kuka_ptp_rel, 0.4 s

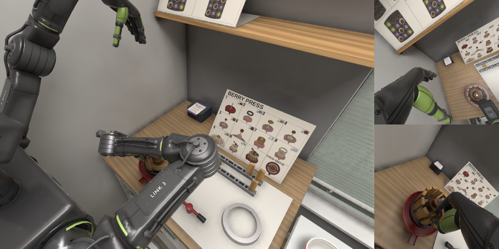R joints 101 14 -100 126 60 -96 115, 378 7 1022, 3 -3 -100, 100 -3 3, 0, tips 17 36 124, 17 56 126, 7 46 63, -11 42 56, -22 42 51. L joints 137 3 -86 29 95 -113 33, 499 94 1439, -22 -3 -97, -97 -9 23, 96, tips 15 12 123, 21 -106 124, 4 -106 125, -13 -107 122, -28 -104 102. Torso joints 459. Base. Camera 107 -417 1651, 58 43 -69, 58 -81 -2

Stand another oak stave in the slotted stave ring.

R: PTP_REL {A1 -0.80, A2 -0.10, A3 -0.86, A4 -0.07, A5 -1.18, A6 0.26, A7 0.35}
